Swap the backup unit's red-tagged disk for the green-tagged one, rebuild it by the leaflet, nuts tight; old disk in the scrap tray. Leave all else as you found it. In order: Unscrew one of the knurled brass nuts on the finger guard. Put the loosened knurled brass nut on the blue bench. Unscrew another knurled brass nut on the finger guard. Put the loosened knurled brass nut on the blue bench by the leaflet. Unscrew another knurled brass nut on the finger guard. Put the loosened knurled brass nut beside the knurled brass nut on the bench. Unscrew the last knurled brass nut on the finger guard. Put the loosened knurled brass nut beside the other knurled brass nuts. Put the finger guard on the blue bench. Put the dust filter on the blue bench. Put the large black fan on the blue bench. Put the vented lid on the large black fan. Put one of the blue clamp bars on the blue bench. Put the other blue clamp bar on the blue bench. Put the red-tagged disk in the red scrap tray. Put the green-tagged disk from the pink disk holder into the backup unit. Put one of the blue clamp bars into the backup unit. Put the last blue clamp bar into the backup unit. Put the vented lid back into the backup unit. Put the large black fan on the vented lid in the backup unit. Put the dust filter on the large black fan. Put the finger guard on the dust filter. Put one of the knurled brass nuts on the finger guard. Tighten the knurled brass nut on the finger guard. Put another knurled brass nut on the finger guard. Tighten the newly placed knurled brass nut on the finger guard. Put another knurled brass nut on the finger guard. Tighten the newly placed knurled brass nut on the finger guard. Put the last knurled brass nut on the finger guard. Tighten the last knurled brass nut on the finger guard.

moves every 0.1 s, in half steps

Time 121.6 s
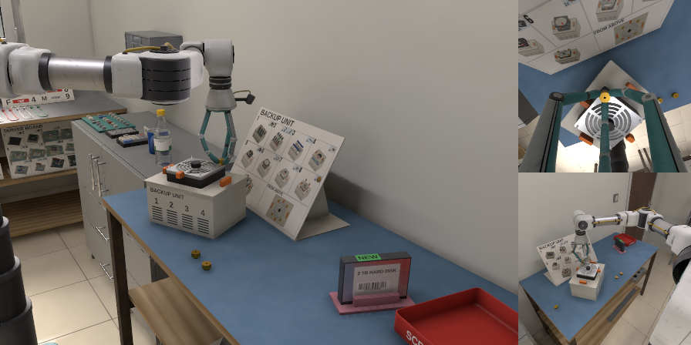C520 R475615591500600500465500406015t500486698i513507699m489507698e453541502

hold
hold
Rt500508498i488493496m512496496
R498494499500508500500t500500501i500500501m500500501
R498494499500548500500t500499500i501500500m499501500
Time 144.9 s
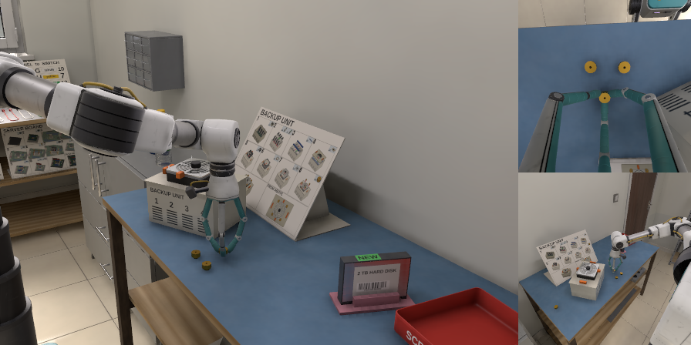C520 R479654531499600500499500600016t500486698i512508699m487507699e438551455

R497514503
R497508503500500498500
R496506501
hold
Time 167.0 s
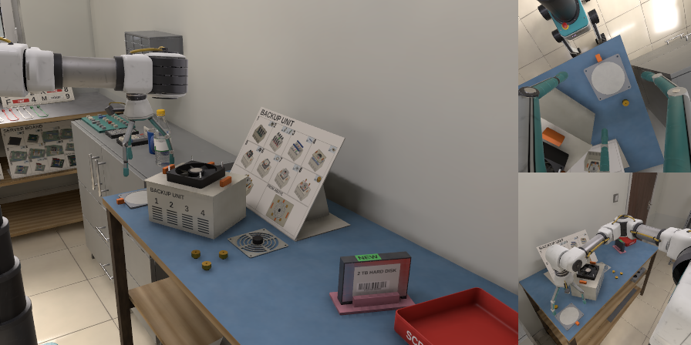C520 R413626621501600501535499594160t500414700i575543700m425543700e448545537

R533388475498456500500
R543408466498444500500
R558430454498426499500
R572450444498408499500
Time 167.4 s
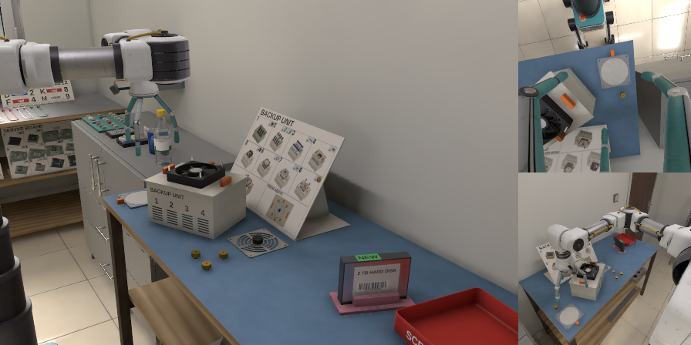C520 R419610616501600501506499600160t500414700i575543700m425543700e450536529

R586468434498392499500
R597482427498380499500e516492401
R604492422500372500500
R606496421500366498500
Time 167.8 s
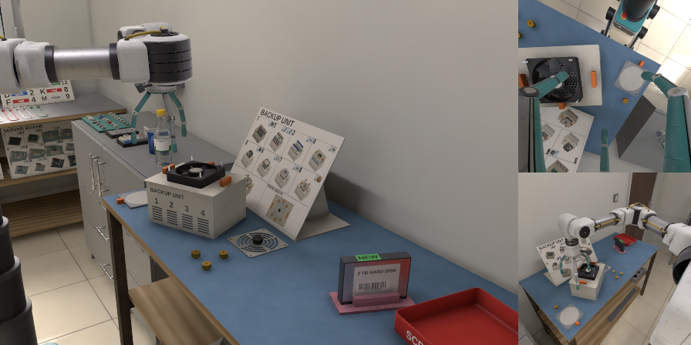C520 R433606607500600501453500588160t500414700i575543700m425543700e453534514

R602502424500370498500
R596504430500378498500
R583510437498396499500
R568516450498414499500
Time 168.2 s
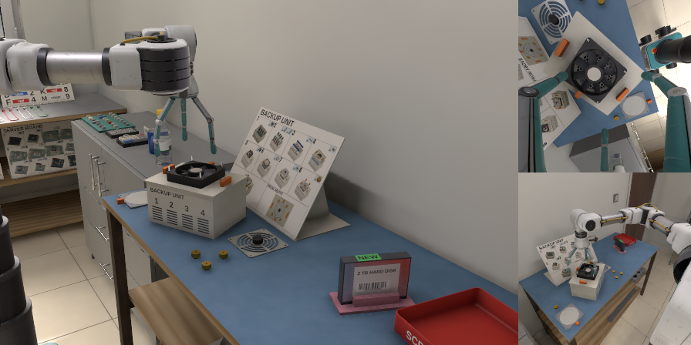C520 R451607593499600501404499529160t500414700i575543700m425543700e453536500

R548520463500436498500
R527524478500460498500
R512524489500480498500
R501520498
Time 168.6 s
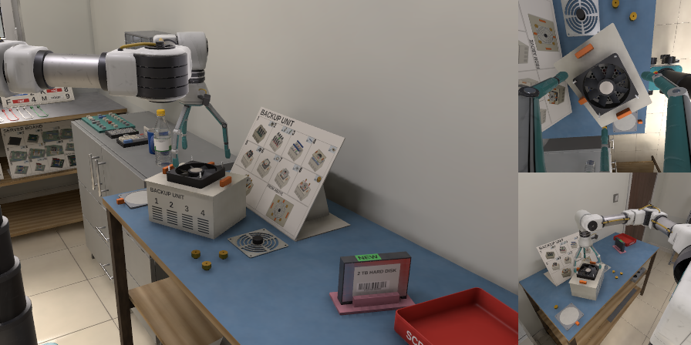C520 R458611588499600501400499501160t500414700i575543700m425543700e453539496

R500512500
hold
hold
hold
R496506501
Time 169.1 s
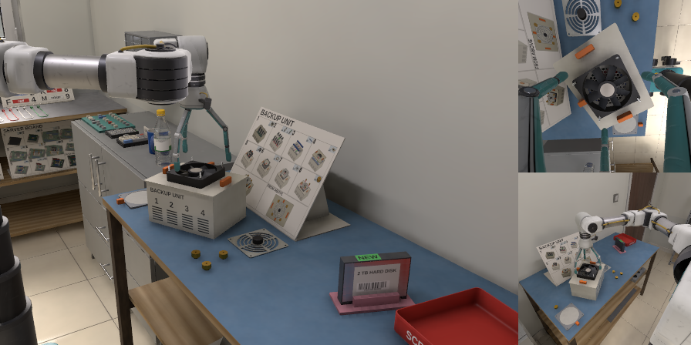C520 R458613588500600501400500500160t500414700i575543700m425543700e453540496

R496514501
R496526501
R496534501
R496538501500498500500
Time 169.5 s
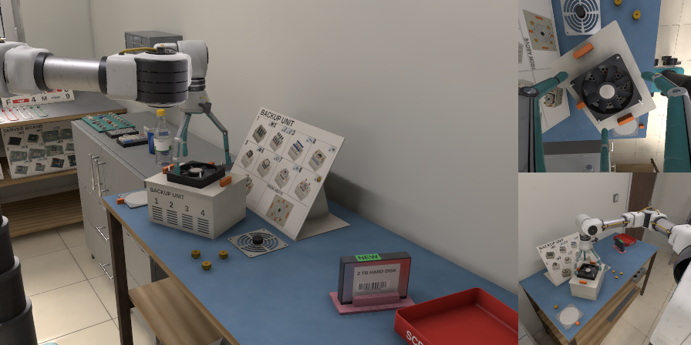C520 R458617588500600500400500500160t500414700i575543700m425543700e453541496

R496534501
R496528499
R498520499
R498512500
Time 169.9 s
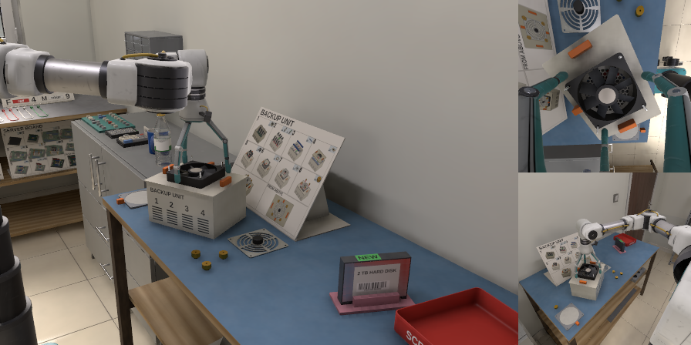C520 R458622588500600501400500499160t500414700i575543700m425543700e453544496

R498504500
hold
hold
Rt500503500i498499500m502499500
Rt500508500i493496500m507496500
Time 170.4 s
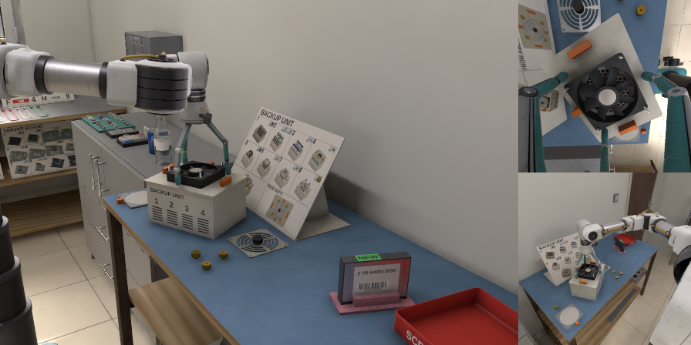C520 R458623588500600501400500499156t500416700i573542700m427542700e453545496

Rt500512500i490494500m510494500
Rt500512500i490494500m509494500
Rt500511500i490494500m509494500
Rt500504501i495497501m505497501
Rt500512502i485492502m517488502
Rt500522501i474485501m529481501
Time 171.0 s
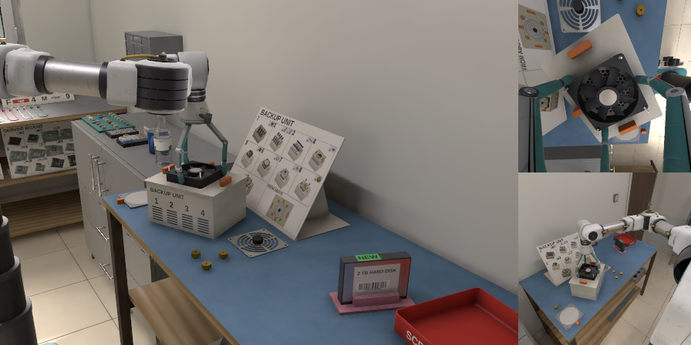C520 R458623588500600501400500499131t500428700i561535700m437538700e453545496

Rt500524501i472484501m530480501
R496492501
R496486501
R497474503i474485500m530479501
R496464501
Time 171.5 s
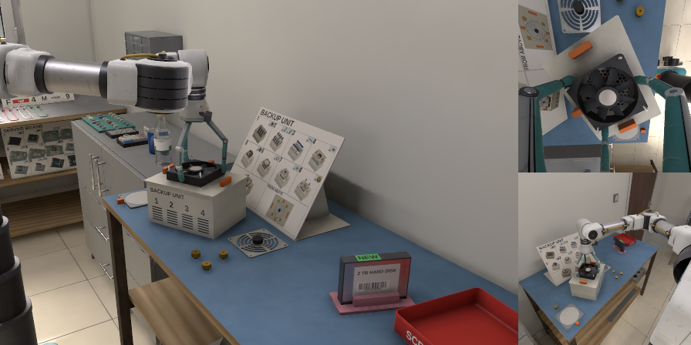C520 R458621588500600501400500499131t500428700i560535700m437538700e453544496

R496450501
R496444501
R496446501
R496452501
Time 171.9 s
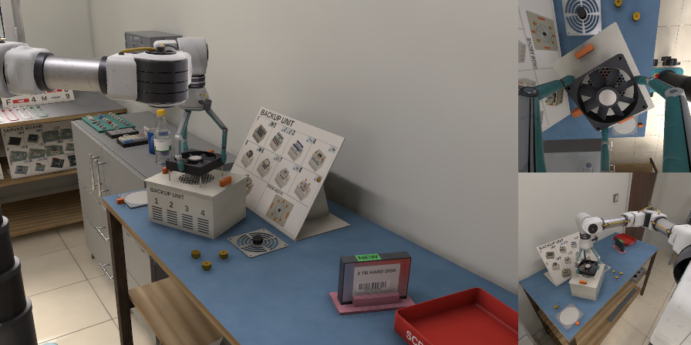C520 R458613588500600501400500499131t500428700i560535700m437538700e453541496

R496462501i473486500m529478501
R496474501
R498484500
hold
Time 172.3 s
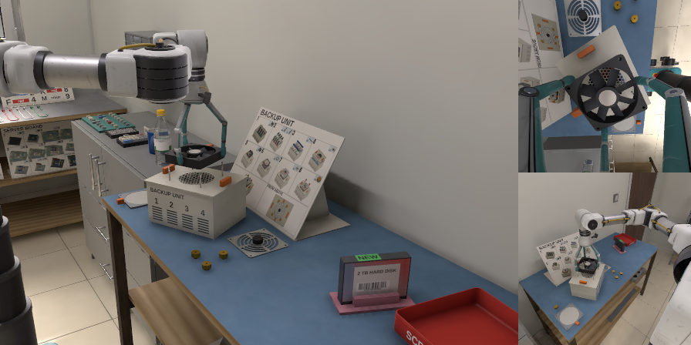C520 R458609588500600501400500499131t500428700i559536700m436537700e453539496

hold
hold
R500486494500506500500e499488488
R508478482500514500500
R517476461500528500500i475485500
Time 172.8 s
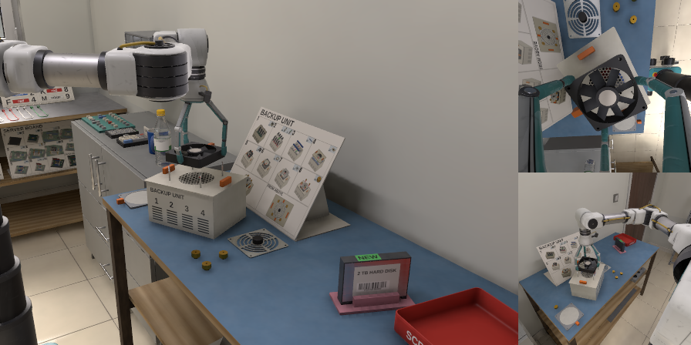C520 R459608587500600501400500502131t500428700i559536700m436537700e453537495

R526482442500540500500
R541488419500556500500
R551492400500570500500
R559494384498580500500
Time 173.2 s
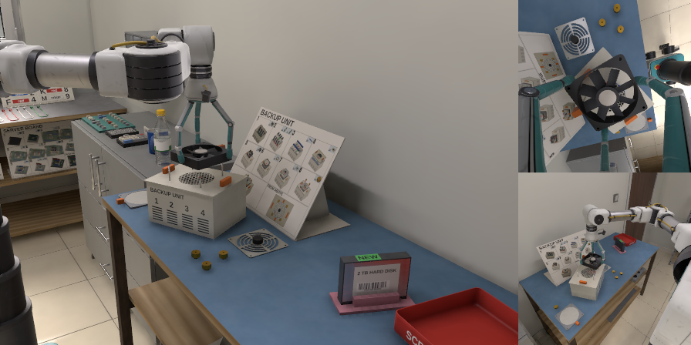C520 R465606575500600501404500529131t500428700i560536700m436537700e451537484

R563496374498586500500e469498394
R566496371498590500500e466496399
R566500371500590498500e463496404
R561508377500586498500
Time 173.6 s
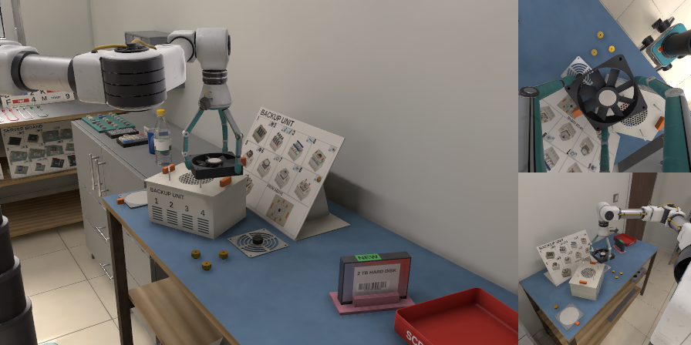C520 R476606555500600500430500571131t500428700i560536700m436537700e446536467

R557516386500580498500
R552536396498574500500
R548556405498566500500
R545578410500562500500
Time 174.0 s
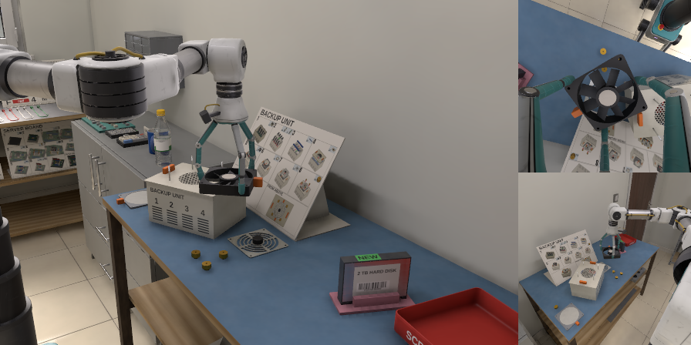C520 R484610539500600500463500593131t500428700i560536700m436537700e440538456

R545590412500562498500
R543600412500562498500t499523501i476485500m530477500e474524463
R543604412500562498500e478522471
R542606415500560498500t499523501e482522478
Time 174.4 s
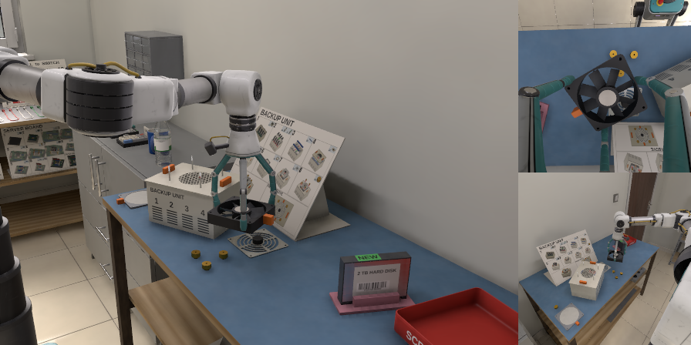C520 R493627522500600500501500600131t500428700i560536700m436537700e436542450

R542606415500558498500t499523501e488522485
R538596422500554498500t499523501
R534584431500548498500t499523501
R525568446500538498500t499523501
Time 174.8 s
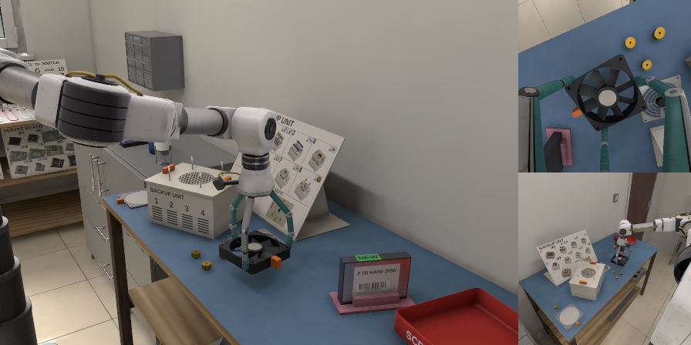C520 R500644509500600500532500595131t500428700i560535700m436537700e435546448

R519554460501528498500t499523501i477485500
R509540477t498523501
R503530489t498523501
R497520497500502500500t498523501m531477500
